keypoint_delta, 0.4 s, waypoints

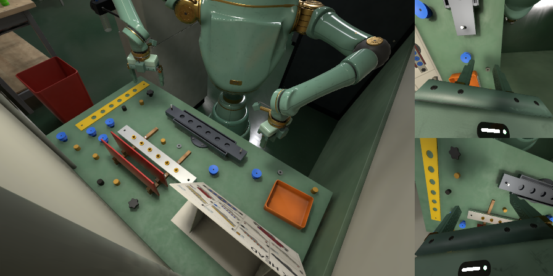R -243 591 725, 0 100 0, 99 0 -16, 110. L 245 644 449, 0 100 0, 82 0 57, 42. Base. Camera 1657, 2 81 58, 100 -2 0

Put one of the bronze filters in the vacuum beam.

R500500500 L597541438476500520524500480 B500500500
